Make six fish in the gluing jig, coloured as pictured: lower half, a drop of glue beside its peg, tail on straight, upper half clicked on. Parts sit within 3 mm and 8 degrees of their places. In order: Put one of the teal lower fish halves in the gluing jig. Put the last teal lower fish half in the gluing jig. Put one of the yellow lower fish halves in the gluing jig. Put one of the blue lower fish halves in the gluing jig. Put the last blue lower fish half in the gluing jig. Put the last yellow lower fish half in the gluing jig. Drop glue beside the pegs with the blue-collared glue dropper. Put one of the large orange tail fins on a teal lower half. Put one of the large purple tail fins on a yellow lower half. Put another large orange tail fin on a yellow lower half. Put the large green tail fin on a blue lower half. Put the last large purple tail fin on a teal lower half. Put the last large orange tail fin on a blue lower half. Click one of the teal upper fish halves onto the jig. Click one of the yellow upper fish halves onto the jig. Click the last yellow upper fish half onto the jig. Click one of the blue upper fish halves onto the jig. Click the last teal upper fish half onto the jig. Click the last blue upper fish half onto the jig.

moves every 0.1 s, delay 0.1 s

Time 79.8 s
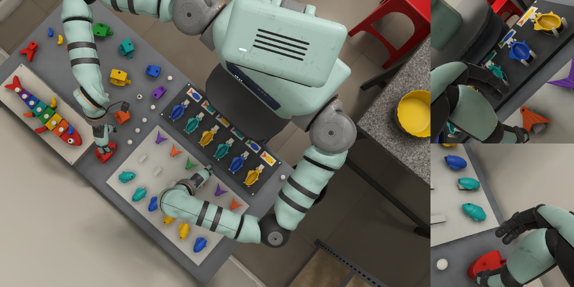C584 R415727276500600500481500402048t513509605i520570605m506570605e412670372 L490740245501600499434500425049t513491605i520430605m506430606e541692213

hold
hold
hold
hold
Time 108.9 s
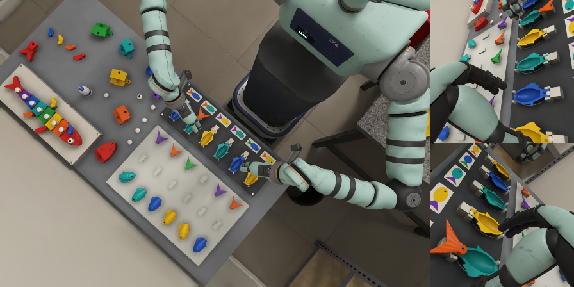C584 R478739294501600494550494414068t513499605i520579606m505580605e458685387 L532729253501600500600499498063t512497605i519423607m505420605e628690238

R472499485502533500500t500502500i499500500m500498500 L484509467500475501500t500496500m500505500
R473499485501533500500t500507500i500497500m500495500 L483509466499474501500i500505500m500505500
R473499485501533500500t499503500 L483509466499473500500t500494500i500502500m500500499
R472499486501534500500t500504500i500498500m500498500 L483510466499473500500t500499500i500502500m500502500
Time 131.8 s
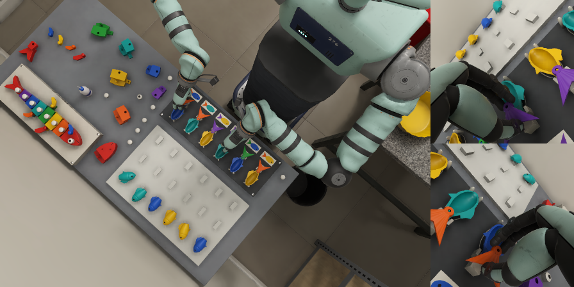C584 R472744311499600500441500419020t513520604i520552605m505554605e458681398 L512743277499600500567501574021t513481605i520448606m505447606e591707252

R501505500 L501506500
R502503500 L501503500
R502502500 L502502500
R501502500 L502502500t500488497m500506497
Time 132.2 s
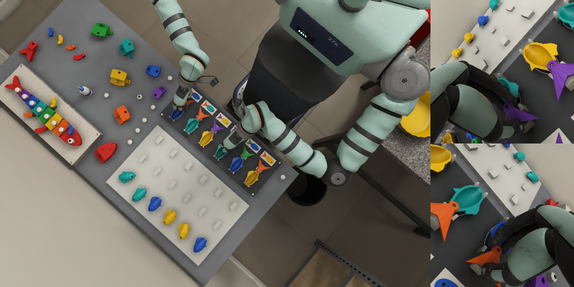C584 R472747311499600500441500419020t512520604i520552605m505554605e458683397 L512746277499600500567501574021t513481605i520448606m505447606e591708252

R501501500 L501501500
hold
hold
hold
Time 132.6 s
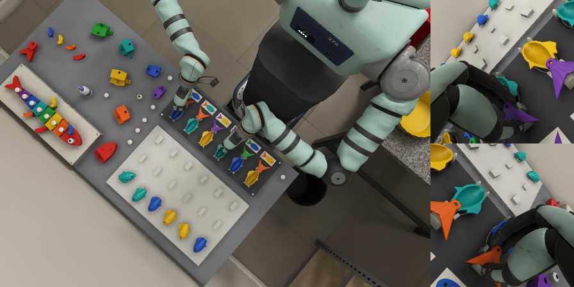C584 R472747311499600500441500419020t512520604i520552605m505554605e458684397 L512747277499600500567501574020t512481604i520448606m506448605e591708252

hold
R503499501498499501500t500505499i499499499m500497499 L502499502498500501500t501494499i499503499m500502499
R504499501496499503500t500501500i500500501m500499500e500501501 L502498503497500502500t501500500i500500501m500500501
R502498499t500499500i500501500m500501500e500501499 L501498501t500501500i500499500m500499500
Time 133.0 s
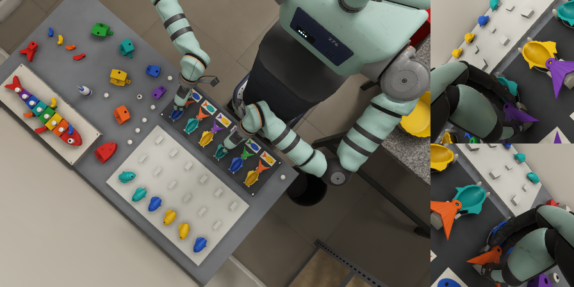C584 R472747311498600498442497419021t512520604i520552605m505554605e458684398 L513747277498600498567503574021t512481604i520448606m506447605e591709252

R500498498t500498500i500502500m500502500e500501497 L499499499t500502500i500499499m500499499
R500499498t500498500m500502500 L499499498t500502500i500498499m500498499
R500499498t500498500i500503500m500503500 L499499498t500502500i500497500m500497500
Rt500496500i500509500m500506500 Lt500505500i500490500m500493500
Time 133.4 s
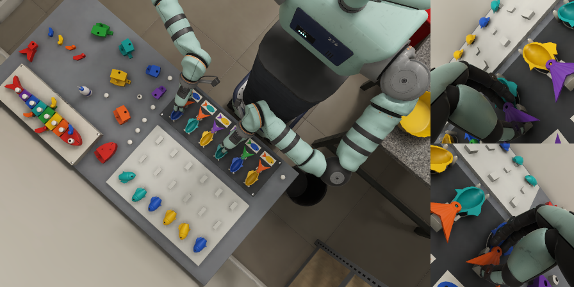C584 R472748311497600497442495419025t512517604i520554605m505556605e458684397 L512747276497600497567504574026t512484604i520446606m506445605e591709252

Rt501496500 L501498500t500503500i500492500
R502498501i500505500m501503500 L502498501
R503497502 L503497502t500499500i500499500
R503493502t500501500 L503493503t500498500
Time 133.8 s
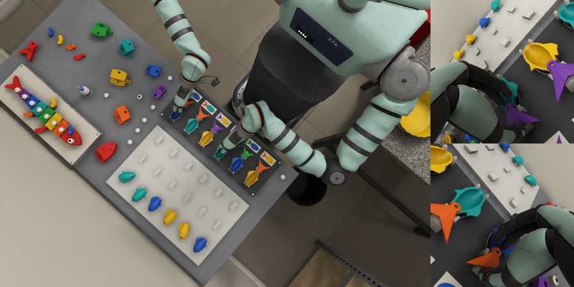C584 R472747311497600497442495419035t513513604i520562605m505561605e458684397 L512747276497600497567504574036t512487604i520437606m506439605e591709252

R502490502t500503500m500501500 L503490502t500497500
R502493501 L502493501
Rt500503500
R501498500
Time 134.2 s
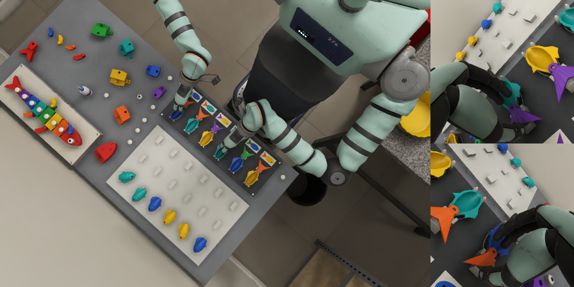C584 R472745311497600496442495419034t513515604i520562605m505562605e458683398 L512745277497600497567504574034t512484604i520438606m506438605e591708252

Rt500501500 Lt500499500
hold
R502493501
R502486501
R501479500
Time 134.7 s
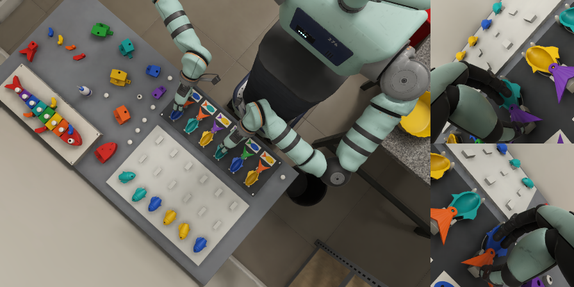C584 R472743311497600496442495419033t513517604i520562605m505562605e458682398 L512745277497600497567504574033t512483604i520438606m506438605e591708252

R501475500
R501477500
R501482500
R501489500
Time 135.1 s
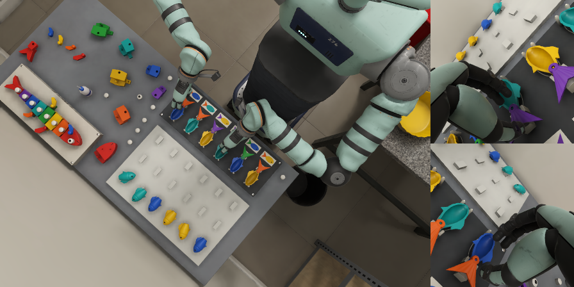C584 R472734311497600496442495419033t513517604i520562605m505562605e457676399 L512745277497600497567504574033t512483604i520438606m506438605e591708252

R501495500
hold
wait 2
Rt500497501i499504501m500496498
Rt499489502i497513502m499486490
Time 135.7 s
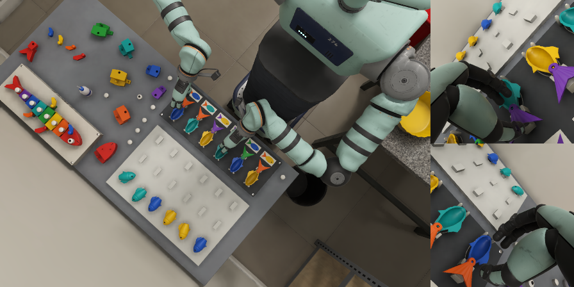C584 R472733311497600496442495419033t513517604i520562605m505562605e457675399 L512745277497600497567504574033t512483604i520438606m506438605e591708252

Rt500480501i496519501m499476473
Rt500478498i495522498m500480465
Rt500484497i495514497m501490471
Rt500491498m501498484
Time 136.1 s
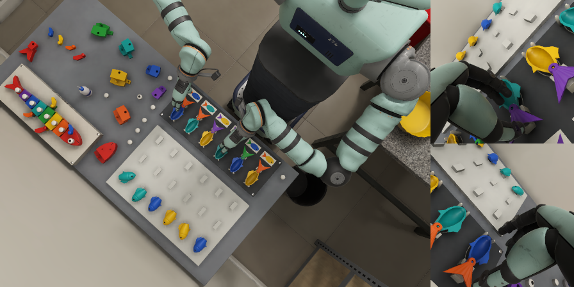C584 R472733311497600496442495419049t512498606i516582606m504539579e457675399 L512745277497600497567504574033t512483604i520438606m506438605e591708252

hold
hold
Rm500500499
hold
